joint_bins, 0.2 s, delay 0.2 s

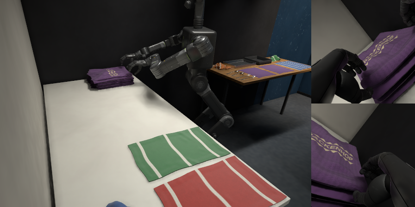R joints 26 73 -45 100 10 -12 64, 535 -390 908, 52 10 -85, 83 17 53, 40, tips 15 19 124, 21 74 125, 4 75 126, -13 75 122, -28 77 109. L joints 56 -17 -91 77 -14 -95 91, 457 -208 907, 53 1 -85, -85 -2 -53, 41, tips 15 -19 124, 21 -74 125, 4 -75 125, -13 -75 122, -28 -77 109. Torso joints 319. Base. Camera 392 1455 1442, -7 -89 -45, -100 7 2

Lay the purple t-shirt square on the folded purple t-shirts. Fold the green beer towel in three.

139 138 117 136 145 125 121 106 128 128 128 128 128 128 128 128 128 128 128 128 128 128 128 129 127 133 136 132 121 122 109 128 128 128 128 128 128 128 128 128 128 128 128 128 128 128 128 128 128 128
